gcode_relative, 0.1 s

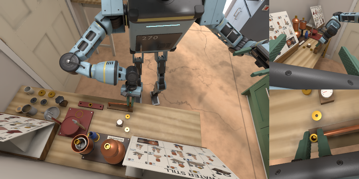R 424 -194 103, 41 -10 -91, -25 -97 0, 14. L 424 299 434, 16 -98 -11, -99 -16 -5, 110. Base. Camera 777 -186 900, -49 3 -87, 7 100 -1

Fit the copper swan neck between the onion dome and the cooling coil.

T1 G91 G1 X-0.1 Y-0.1 Z9.8 A0.0 B0.0 C0.0 S1.2
